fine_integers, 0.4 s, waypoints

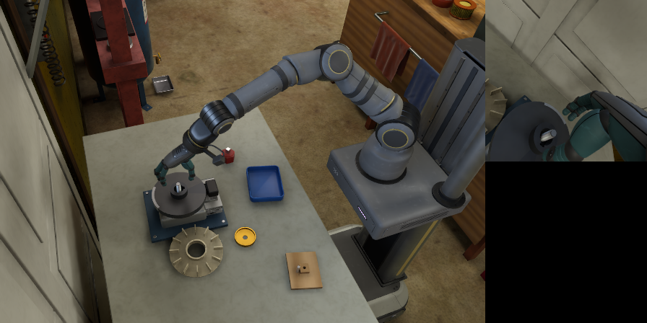R 646 -78 145, 0 0 -100, 99 -12 0, 57, tips 13 5 105, 18 74 106, 4 74 105. Base. Camera 758 606 1011, -26 -60 -76, -94 34 4
64563,-7842,14544,23544,20800,44,5653,1268,488,10495,1802,7407,10574,352,7395,10525,0,0,0

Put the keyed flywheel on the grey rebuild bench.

64583,-7823,9741,23632,20712,24,5680,1282,540,10492,1802,7377,10573,358,7371,10527,-2,5,3
